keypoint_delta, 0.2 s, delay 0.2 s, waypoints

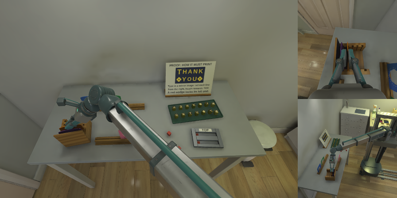R -347 549 315, -75 65 -16, -21 0 98, 6. Camera 668, -1 77 64, 100 2 0

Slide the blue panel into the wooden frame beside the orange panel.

R501475501500500495498500504
